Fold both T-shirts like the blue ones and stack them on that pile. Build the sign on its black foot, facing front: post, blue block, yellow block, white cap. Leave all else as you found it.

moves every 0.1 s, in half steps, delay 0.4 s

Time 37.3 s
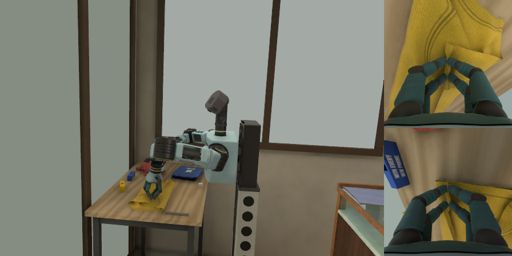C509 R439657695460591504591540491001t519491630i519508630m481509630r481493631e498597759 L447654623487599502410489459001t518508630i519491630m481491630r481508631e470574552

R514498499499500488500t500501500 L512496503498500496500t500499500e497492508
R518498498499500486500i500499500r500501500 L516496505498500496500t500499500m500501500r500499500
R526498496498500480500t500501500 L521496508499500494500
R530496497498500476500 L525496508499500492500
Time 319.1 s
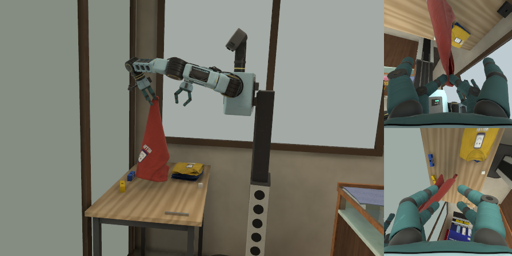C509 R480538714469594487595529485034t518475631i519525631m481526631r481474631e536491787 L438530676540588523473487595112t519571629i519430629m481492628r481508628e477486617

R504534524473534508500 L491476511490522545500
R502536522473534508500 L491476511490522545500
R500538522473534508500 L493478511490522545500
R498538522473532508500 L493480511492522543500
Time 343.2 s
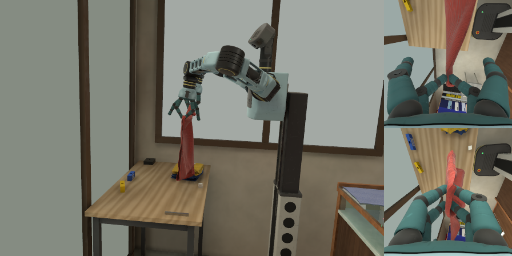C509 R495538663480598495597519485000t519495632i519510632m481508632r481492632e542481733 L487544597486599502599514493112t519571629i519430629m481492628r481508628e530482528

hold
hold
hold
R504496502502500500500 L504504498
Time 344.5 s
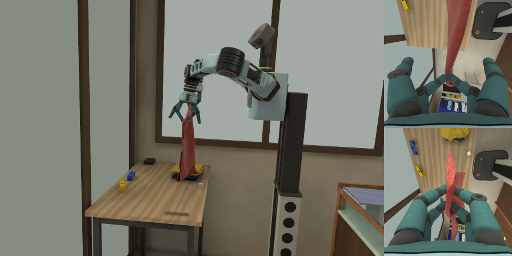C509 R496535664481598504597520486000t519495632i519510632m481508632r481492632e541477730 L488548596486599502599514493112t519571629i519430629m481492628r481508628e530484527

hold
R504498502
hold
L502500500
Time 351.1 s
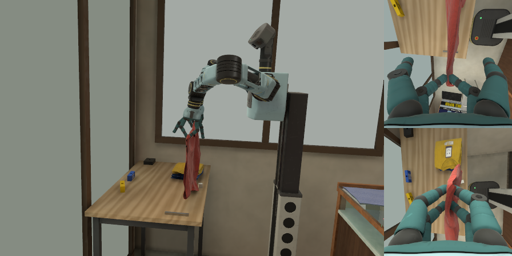C509 R499565669490590542598517487000t519495632i519510632m481508632r481492632e528484712 L491567599485599509599515493112t519571629i519430629m481492628r481508628e528491526

R459544507501500508500 L459542507501500508500
R457544506501500508500e488524481 L457542506
R459544507e488524479 L457542506501500508500
R457542506501498508500 L459544507
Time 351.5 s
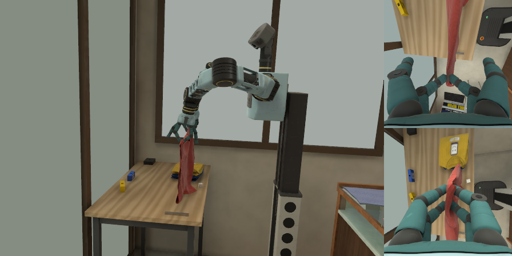C509 R492571670487590542597520488000t519494632i519510632m481508632r481492632e526488710 L485574600482598509598519493112t519571629i519430629m481492628r481508628e525493529

R459544507 L459544507501500508500
R459544507499500508500 L459544507501500508500e477518530
R459544507499500508500 L459542507501500508500
R459544509499500508500 L459542507501500508500
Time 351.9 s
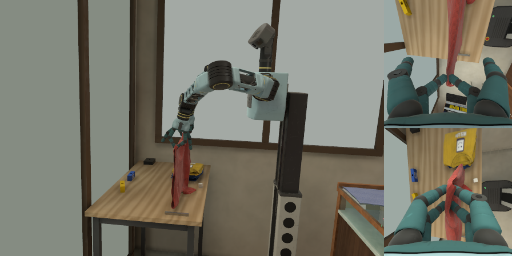C509 R485578671484589543597523488000t519494632i519510632m481508632r481492632e524492707 L477581600479597510597522493112t519571629i519430629m481492628r481508628e522496533

R459544507501498508500 L459542507501500508500
R459542507501498508500 L459544507499500508500
R459542507501500508500 L459544507499500508500
R459544507501500508500e495550486 L459542507501500508500r500487493
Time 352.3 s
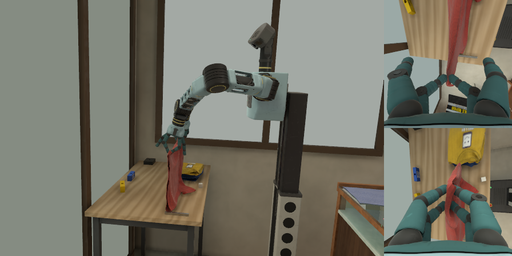C509 R478585671481588543596527488000t519494632i519510632m481508632r481492632e523497704 L471588601475596510596526493112t519571629i519430629m481492628r481508628e518499537

R457544506501500508500e495556486 L459542507501500508500e489522517
R459544507501500508500 L459544507501500508500e483528533
R459544507499500508500 L459544507501500508500
R459544507499498508500 L459544507499500508500
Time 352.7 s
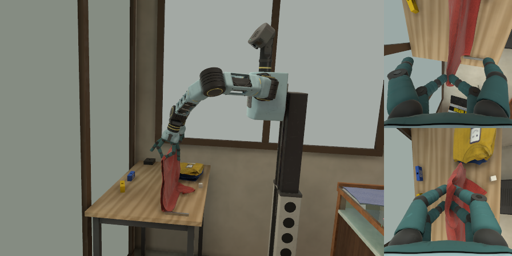C509 R471592672478587544595530488000t519494632i519510632m481508632r481492632e522503701 L464595602472595510595529493112t519571629i519430629m481492628r481508628e516503541

R461542507499498508500 L461542507501500508500
R463540505501498508500e504554476 L463540505501500508500
R469534505501500508500 L468534503
R476528504 L476528504499500506500
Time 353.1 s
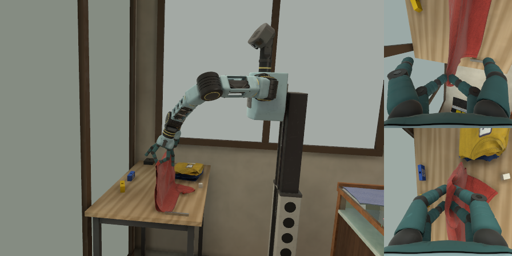C509 R464599673475586544593533488000t519494632i519510632m481508632r481492632e521511698 L457602603468594511594532493112t519571629i519430629m481492628r481508628e513507546

R484520505 L484520503
R492512503500500504500 L492510503500500504500
hold
hold
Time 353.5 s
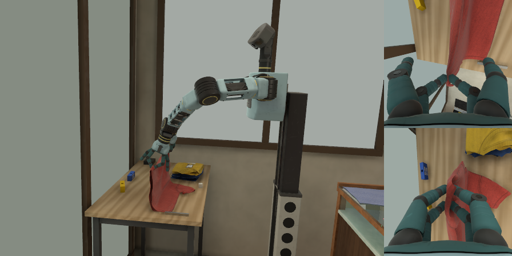C509 R459605673472585544592537488000t519494632i519510632m481508632r481492632e522518695 L451608603465593511593535494112t519571629i519430629m481492628r481508628e512512550

hold
hold
hold
hold
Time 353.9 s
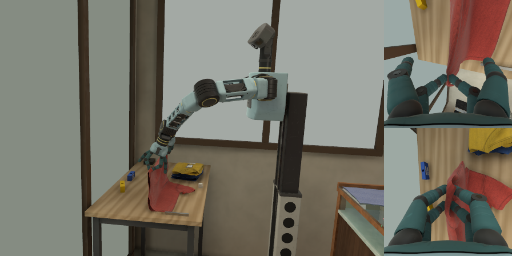C509 R457607674471585544592538488000t519494632i519510632m481508632r481492632e522520694 L449610604464593511593537494112t519571629i519430629m481492628r481508628e511513551

hold
hold
hold
hold
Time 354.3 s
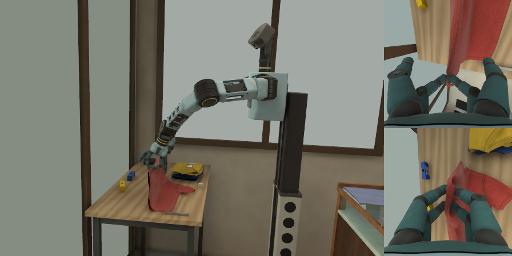C509 R457607674471585544592538488000t519494632i519510632m481508632r481492632e522520694 L449610604464593511593537494112t519571629i519430629m481492628r481508628e511513551

L506498501
R508498501 L508498501 B502500500
R512498501 L512498501 B504500500
R514498499 L514500499 B506500500
R518500500 L518500500 B507500500
R522500500 L522500498 B508500500
R528500498 L526498498 B509500500
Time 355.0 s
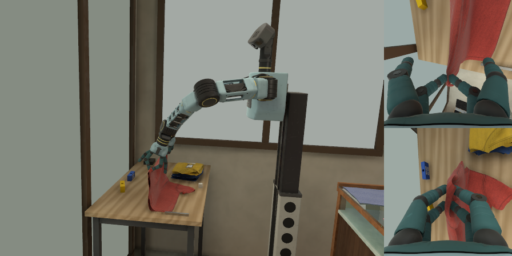C509 R457607674470585544592538488000t519494632i519510632m481508632r481492632e521519694 L449609604464593511593537494112t519571629i519430629m481492628r481508628e511513551

R532498499 L532498497 B511500500
R534498497 L534498497 B512500501
R536498497 L536500497 B513499501
R538498497 L538500497 B514499500
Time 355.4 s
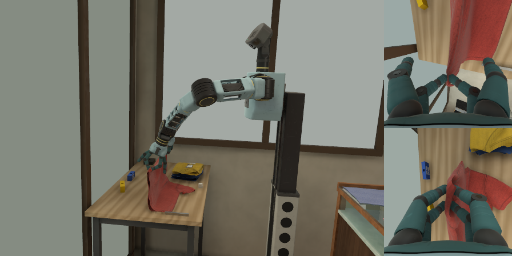C509 R456607674470585544592538488000t519494632i519510632m481508632r481492632e518518696 L449610604464593511593537494112t519571629i519430629m481492628r481508628e508513550

R542498498 L542498498500502500500 B515500500
R544500498 L544498498 B516500500
R547500496 L547498494 B516500501
R549498494 L549500494 B517500501
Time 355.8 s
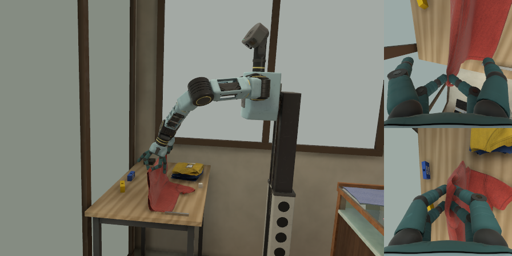C509 R456607674470585544592538489000t519494632i519510632m481508632r481492632e512517700 L448610604464593511593537494112t519571629i519430629m481492628r481508628e504512548

R549498494 L549500496 B517500500
R549498494 L549500496 B517499500
R548500498 L549498496 B517499500
R550500498 L549498496 B517500501
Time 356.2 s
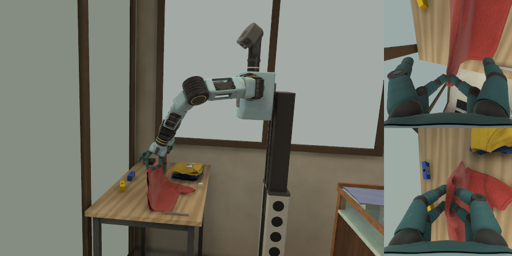C509 R456607674470585544592538489000t519494632i519510632m481508632r481492632e506516703 L448610604464592511593537493112t519571629i519430629m481492628r481508628e499511545

R549500496 L549498496 B517500500
R549498494e500492504 L547500494 B517500500
R547498496 L547500496 B516500500
R544498498 L545498496 B515500501
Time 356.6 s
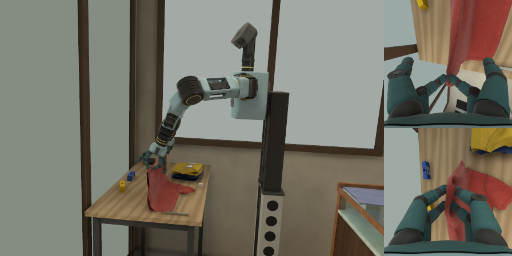C509 R456607674470585544592538489000t519494632i519510632m481508632r481492632e499515706 L448609604464592511593537493112t519571629i519430629m481492628r481508628e493511543

R542498498 L542498498 B514499501
R540498497 L540498497 B513499501
R536500497 L536498499 B512500500
R534500497 L534498499 B511500500
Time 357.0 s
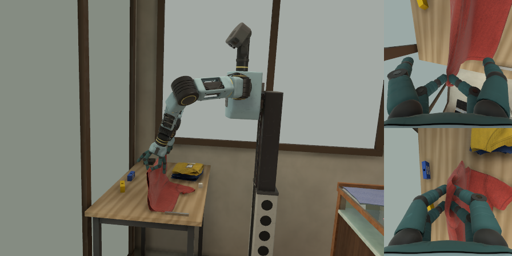C509 R456607674470585544592538489000t519494632i519510632m481508632r481492632e492514708 L448610604464593511593537493112t519571629i519430629m481492628r481508628e488512540

R530500497 L530498497 B510500500
R526500496 L526500496 B508500500
R522498500 L522500498 B507500500
R520498500 L520500500 B505500500
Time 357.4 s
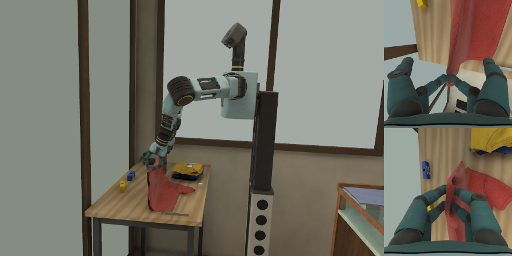C509 R456607674470585544592538489000t519494632i519510632m481508632r481492632e487513709 L449609604464593511593537493112t519571629i519430629m481492628r481508628e485512539

R516498501 L516498501 B504500500
hold
L508498501
hold
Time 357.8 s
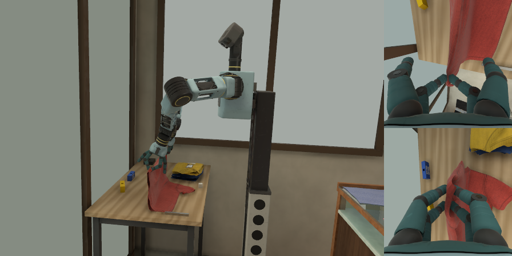C509 R457607674470585544592538489000t519494632i519510632m481508632r481492632e484513709 L449610604464593511593537494112t519571629i519430629m481492628r481508628e483513538

R504498500
hold
hold
hold
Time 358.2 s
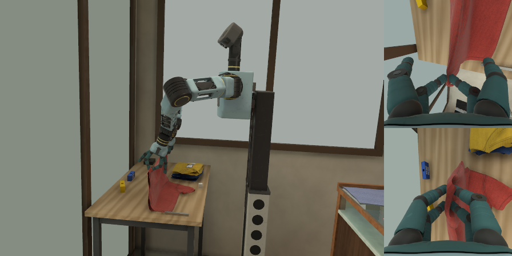C509 R457607674470585544592538489000t519494632i519510632m481508632r481492632e484513710 L450609604464593511593537493112t519571629i519430629m481492628r481508628e483513538

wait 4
Re500504502 Le500504498
R502498502
Re501508506 Le503510492
Re501510508 L502496500e503510494
Re501514510 Le505514490
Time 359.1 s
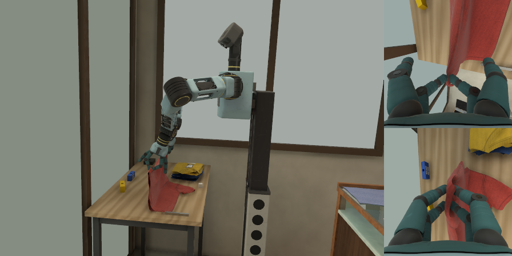C509 R457607674470585544592538489000t519494632i519510632m481508632r481492632e484513710 L450609604464593511593537493112t519571629i519430629m481492628r481508628e483513538

Re501516510 L502496502e505516492
Re501516510 Le507520489
Re503518510 Le507524489
Re505520510 Le509526487
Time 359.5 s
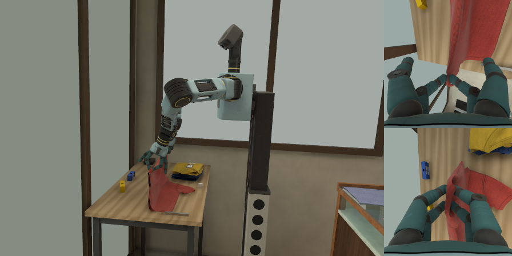C509 R457607674470585544592538489000t519494632i519510632m481508632r481492632e484515711 L450609604464593511593537494112t519571629i519430629m481492628r481508628e483514536

Re505522512 Le509526487
Re505524512 Le511528487
R502496500e507526513 Le511530487
Re507528513 Le513532487
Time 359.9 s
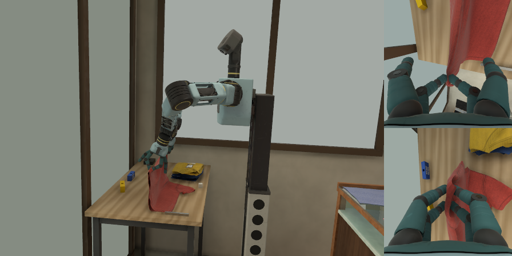C509 R457607674470585544592538489000t519494632i519510632m481508632r481492632e484517713 L450609604464593511593537493112t519571629i519430629m481492628r481508628e485518534

Re507528513 Le513534487
Re507526513 Le513532489
Re507526511 Le513532489
Re509528511 Le513534491
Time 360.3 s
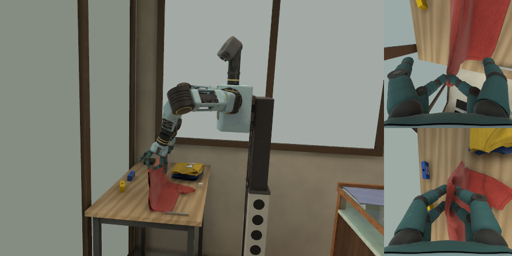C509 R457606674470585544592538489000t519494632i519510632m481508632r481492632e485521715 L450609604464593511593537493112t519571629i519430629m481492628r481508628e487522532

Re509530511 Le513536489
Re509530511 Le513536491
Re509530509 Le513536491
R502500502e509530509 Le513536493
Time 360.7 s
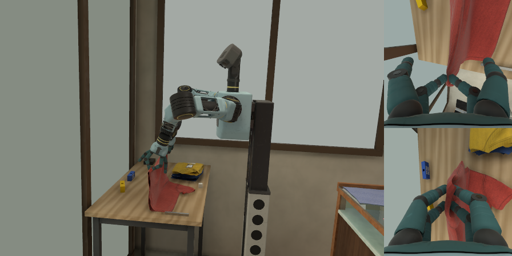C509 R457606674470585544592538489000t519494632i519510632m481508632r481492632e486525717 L450609604464593511593537493112t519571629i519430629m481492628r481508628e489527530

Re509530509 Le513536493
Re511530507 Le512536495
Re511532507 Le512538495
Re511532507 Le512540495
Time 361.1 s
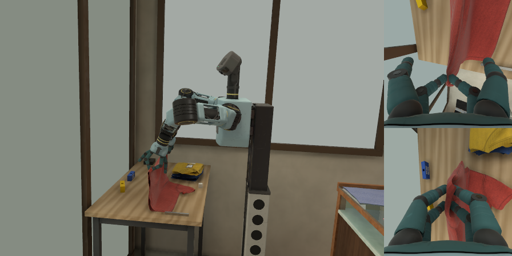C509 R457606674470585544592538489000t519494632i519510632m481508632r481492632e488529719 L450609604464593511593537493112t519571629i519430629m481492628r481508628e491533529

R504500500e510530505 L504500500e510536495
Re508524505 Le508530497
Re506520503 Le504524498
Re506516503 Le504520500
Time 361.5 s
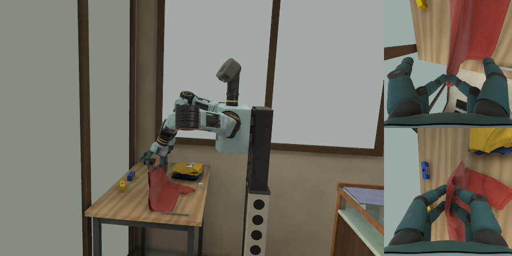C509 R457606674470585544592538489000t519494632i519510632m481508632r481492632e489534720 L450609604464593511593537493112t519571629i519430629m481492628r481508628e493539528

R502502502
L502500502
Re502508500 Le500508502
hold
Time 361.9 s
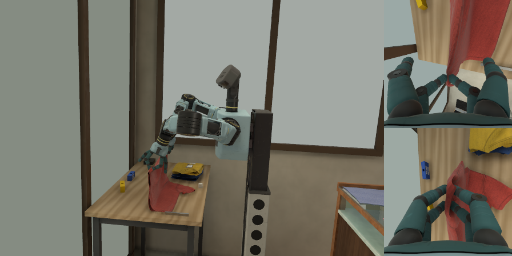C509 R457606674470585544592538489000t519494632i519510632m481508632r481492632e491537721 L450609604464593511593537493112t519571629i519430629m481492628r481508628e495543527

hold
L502500500
hold
hold
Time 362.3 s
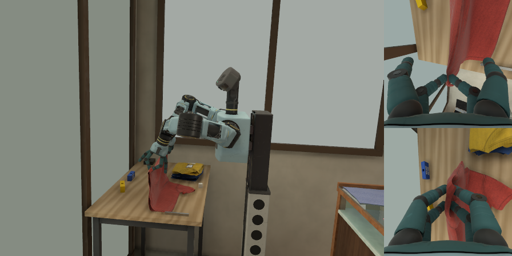C509 R457607674470585544592538489000t519494632i519510632m481508632r481492632e491538721 L450609604464593511593537493112t519571629i519430629m481492628r481508628e495544527

Lt499491502i500503500
Lt499488503i500508503
Lt500475506i500516505
Lt500475504i500516505
Lt500478502i500516504
